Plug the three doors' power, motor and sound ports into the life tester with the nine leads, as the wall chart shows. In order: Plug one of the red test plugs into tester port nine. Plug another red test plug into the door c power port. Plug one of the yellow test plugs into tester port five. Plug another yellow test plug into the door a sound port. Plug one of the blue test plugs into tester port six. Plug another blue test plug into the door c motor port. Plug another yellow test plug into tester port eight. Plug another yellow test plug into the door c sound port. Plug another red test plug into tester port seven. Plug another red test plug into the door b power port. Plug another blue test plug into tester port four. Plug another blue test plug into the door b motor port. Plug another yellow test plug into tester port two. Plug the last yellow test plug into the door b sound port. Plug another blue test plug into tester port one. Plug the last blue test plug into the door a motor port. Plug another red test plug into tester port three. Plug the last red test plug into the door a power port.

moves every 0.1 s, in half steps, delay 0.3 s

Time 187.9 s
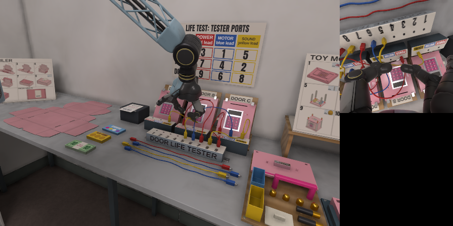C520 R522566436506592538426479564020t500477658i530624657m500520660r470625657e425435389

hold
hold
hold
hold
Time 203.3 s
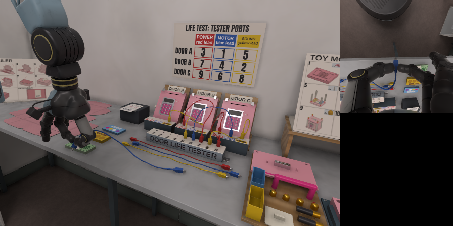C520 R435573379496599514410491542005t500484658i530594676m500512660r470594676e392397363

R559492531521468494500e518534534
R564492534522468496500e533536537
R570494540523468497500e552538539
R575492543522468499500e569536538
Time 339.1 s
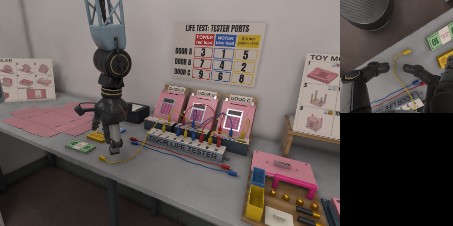C520 R455584392488599501456493590030t500472658i530625657m500526660r470625657e455403361

R498508504499532521500e568522481
R497508502500530523500
R496508501501530522500
R497508500501532522500
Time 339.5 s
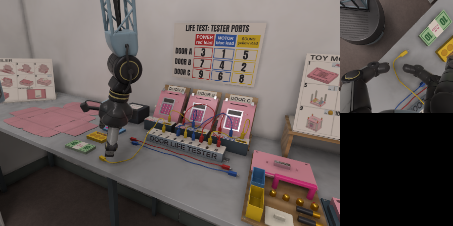C520 R454585392474597502479492598030t500472658i530625657m500526660r470625657e466407359

R497508500504532522500
R497510500506532521500
R497510500507532522500
R494508499507530522500e592546443
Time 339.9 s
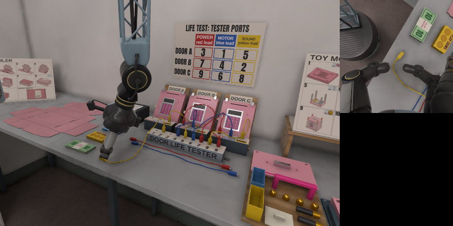C520 R453587393461591510504491600030t500472658i530625657m500526660r470625657e482413352

R494508499509530521500e580546444
R494510499510532520500e583552437
R496512498512532519500e587562429
R496510498513530518500e588568424
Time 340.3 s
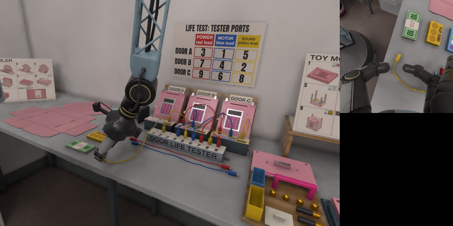C520 R451589394451584524528489595030t500472658i530625657m500526660r470625657e500421341

R493508498512526516500e581568421
R496506498510520513500e560556437
R498504497506512508500
R497502500505506504500
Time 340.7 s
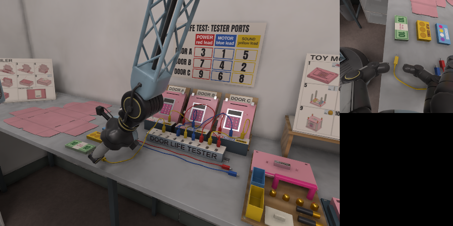C520 R450591395448575542550487586030t500472658i530625657m500526660r470625657e517434326

hold
hold
hold
hold
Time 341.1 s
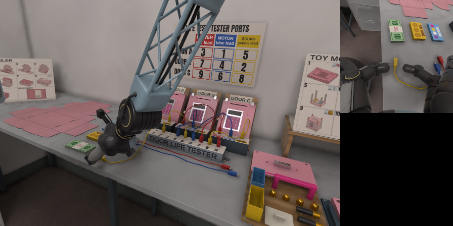C520 R449591395448570549557486581030t500472658i530625657m500526660r470625657e522439321

R494510505500502500500
R487520510499502498500
R485530514499502498500
R488530514499502498500
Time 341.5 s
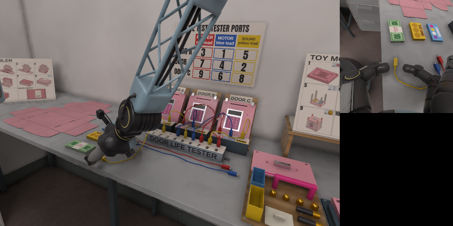C520 R449592395448570549558486581030t500472658i530625657m500526660r470625657e522440321

R493524508
R500514503
R501506502
hold
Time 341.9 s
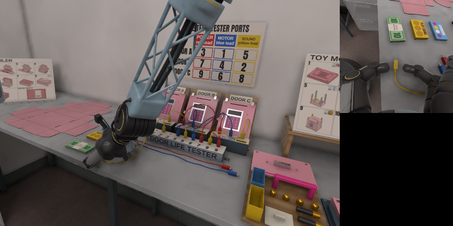C520 R447598397450571549559486580030t500472658i530625657m500526660r470625657e521446327

hold
hold
R501504502503500500500t500502501m500497500
R498504501t500504501m500495500
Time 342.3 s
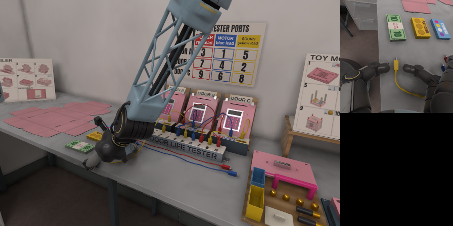C520 R446599397450571549559487580030t500472657i530625657m500526660r470625657e521446327

R500504503501500502500
Rt500503501m500495500
Rt500502501m500496500
Rt500502501m500495500
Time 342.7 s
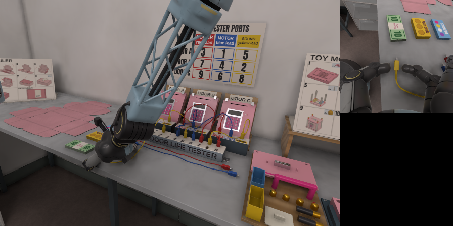C520 R446599397449571549559487580023t500476657i530625657m500522660r470625657e522447327

Rt500503501m500495501
R500500500t500503501m500495501
R499488498t500504501m500495500e501492492
R499474498t500504500m500494499
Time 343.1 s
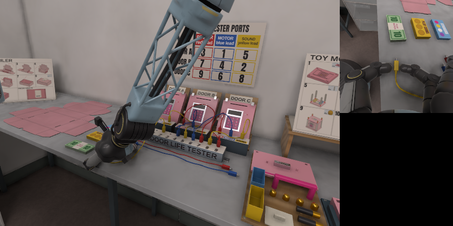C520 R446599397449570549559487580015t500478657i530625657m500516660r470625657e522447326

R499466496t500505500m500494500
R496468495t500505500m500495500
R496480498t500505500
Rt500505500
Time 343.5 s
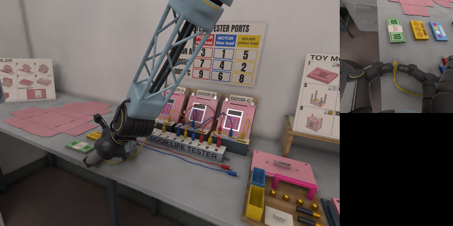C520 R446594397449570550559487580004t500482658i530625657m500510660r470625657e522443324

Rt500505500
Rt500502499
Rt500500499i500499501m500497499
Rt500497499m500501499
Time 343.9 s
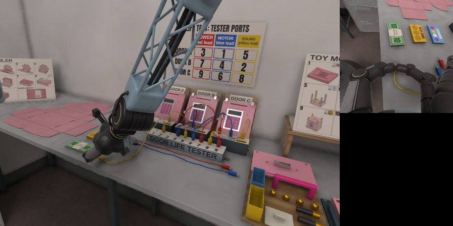C520 R446592397449570550559487580000t500487659i530625657m500508661r470625657e521441324

Rt500493500m500508500
Rt500491501m500512500
Rt500492500m500511500
Ri500501499
Rt500498499
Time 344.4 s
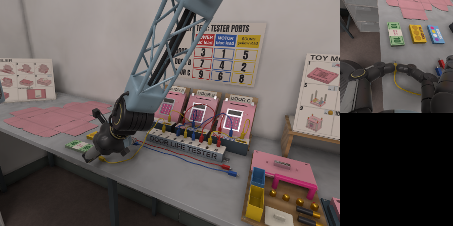C520 R445592397449570550559487580009t500482659i530624657m500514660r470625657e521441323

hold
R502498499
R500492497
R499484496
R505488494
